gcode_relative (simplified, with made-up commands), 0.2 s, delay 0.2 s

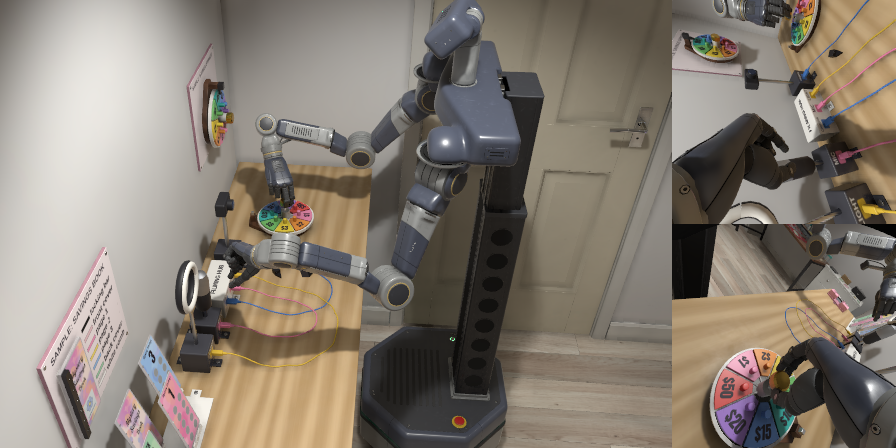R 515 -124 897, 0 1 -100, -43 90 1, 24, tips 16 27 124, 23 66 125, 6 66 125, -10 42 56, -22 41 51. L 581 346 992, 62 17 -77, -26 97 0, 8, tips 15 -30 124, 15 -63 126, 7 -44 74, -10 -40 66, -22 -40 59. Base. Camera 242 1578 2148, 5 -79 -62, -100 -7 1

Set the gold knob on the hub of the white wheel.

T1 G91 G1 X0.2 Y-0.1 Z-0.4 A0.0 B0.0 C0.0 S9.2
T2 G91 G1 X0.0 Y0.0 Z0.0 A0.0 B0.0 C0.0 S8.0
